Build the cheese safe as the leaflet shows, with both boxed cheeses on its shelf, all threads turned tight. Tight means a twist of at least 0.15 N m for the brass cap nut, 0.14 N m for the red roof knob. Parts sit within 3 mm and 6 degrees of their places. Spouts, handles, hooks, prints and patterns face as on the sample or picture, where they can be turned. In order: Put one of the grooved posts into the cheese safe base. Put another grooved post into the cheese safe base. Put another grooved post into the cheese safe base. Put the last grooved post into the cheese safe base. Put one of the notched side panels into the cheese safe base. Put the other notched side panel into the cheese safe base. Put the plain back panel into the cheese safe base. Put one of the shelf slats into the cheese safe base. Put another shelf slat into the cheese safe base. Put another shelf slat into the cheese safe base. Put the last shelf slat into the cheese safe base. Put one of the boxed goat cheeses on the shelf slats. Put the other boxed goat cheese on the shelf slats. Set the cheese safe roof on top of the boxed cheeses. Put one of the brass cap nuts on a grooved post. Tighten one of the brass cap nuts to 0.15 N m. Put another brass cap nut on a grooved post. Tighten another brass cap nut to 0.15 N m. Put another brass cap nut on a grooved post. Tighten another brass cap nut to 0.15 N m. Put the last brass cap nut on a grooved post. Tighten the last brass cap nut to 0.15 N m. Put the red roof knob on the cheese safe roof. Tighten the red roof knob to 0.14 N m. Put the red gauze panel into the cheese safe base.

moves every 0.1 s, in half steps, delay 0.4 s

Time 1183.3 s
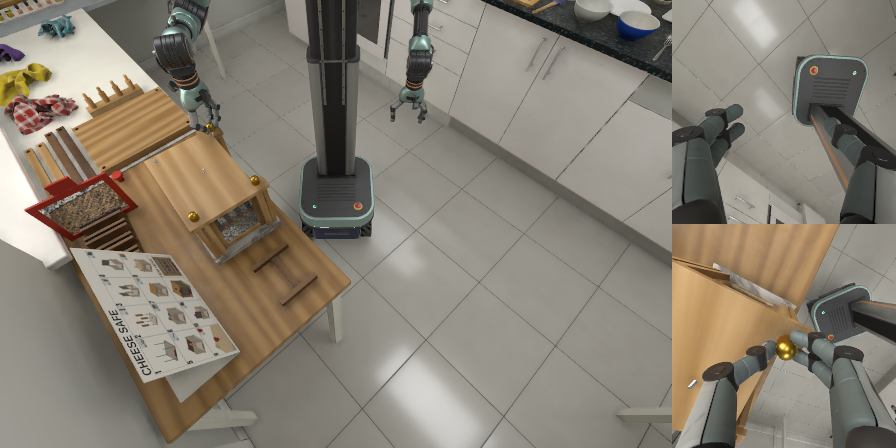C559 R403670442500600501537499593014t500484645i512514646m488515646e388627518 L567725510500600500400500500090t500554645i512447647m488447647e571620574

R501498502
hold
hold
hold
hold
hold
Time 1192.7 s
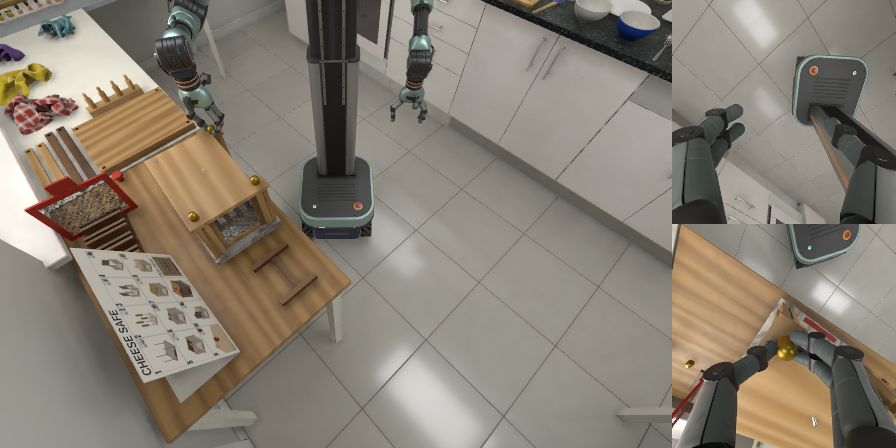C559 R403672443501600500595499467013t500485645i512514646m488517646e388627520 L567725510500600500400500500090t500554645i512447647m488447647e571620574

R500498500500610500500i500491497m500490497
R500498500501610502500t500511495i500492497m500491497
R500498500501612502500
R498498501500610500500t500511496
R498498501500610500500
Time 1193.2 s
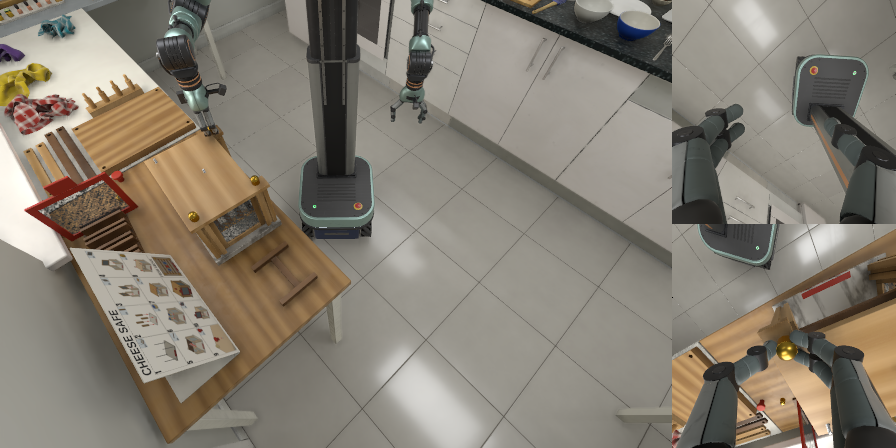C559 R404672443501600500520500402014t500485645i512514646m488517646e388627520 L567725510500600500400500500090t500554645i512447647m488447647e571620574

R498498501501612502500
R498498501501608502500
R498498501500612500500
R498498501500612500500
R498498501500610500500t500510496i500493498m500492498
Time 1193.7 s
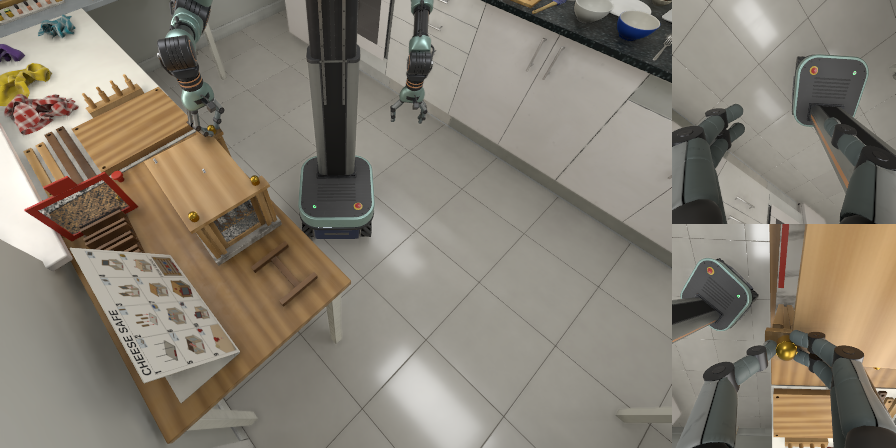C559 R404672443500600500426500433014t500485645i512514646m488517646e389628520 L567725510500600500400500500090t500554645i512447647m488447647e571620574

R498498501501612502500i500494498m500493498
R498498501501610502500
R499498503500610500500t500509496
R499498503500604500500i500495498
R499498503500564500500
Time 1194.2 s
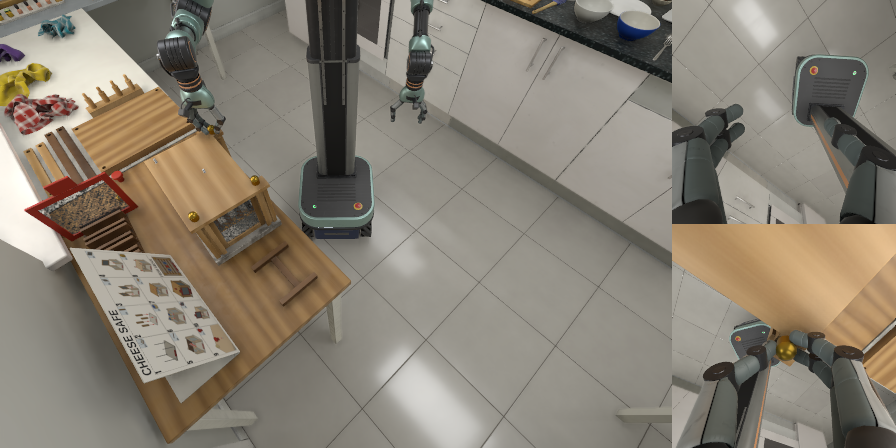C559 R404672442500600500405500530014t500484645i512514646m488516646e390629519 L567725510500600500400500500090t500554645i512447647m488447647e571620574

R501496502500522500500
Rt500510496i500494498
Rm500492497
Rt500511496
hold
